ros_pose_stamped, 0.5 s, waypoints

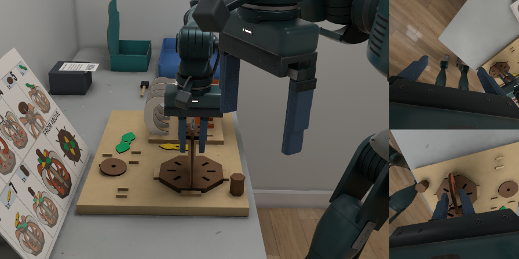R 408 -233 124, 1 0 -100, 87 -49 1, 26. L 512 94 338, 0 0 -100, 0 -100 0, 110. Base. Camera 820 475 563, -45 -77 -44, -87 50 2
right_pose: {position: {x: 0.4080, y: -0.2330, z: 0.1239}, orientation: {x: 0.864, y: 0.504, z: 0.004, w: 0.002}}
right_gripper: {position: 0.0264}
left_pose: {position: {x: 0.5118, y: 0.0936, z: 0.3382}, orientation: {x: 1.000, y: 0.000, z: 0.000, w: 0.000}}
left_gripper: {position: 0.1100}
base: {forward: 0.0000, left: 0.0000, turn_left: 0.000}

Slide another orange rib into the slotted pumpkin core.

right_pose: {position: {x: 0.4042, y: -0.2372, z: 0.1509}, orientation: {x: 0.864, y: 0.504, z: 0.004, w: 0.002}}
left_pose: {position: {x: 0.5118, y: 0.0936, z: 0.3384}, orientation: {x: 1.000, y: 0.000, z: 0.000, w: 0.000}}
base: {forward: -0.0002, left: 0.0000, turn_left: 0.000}
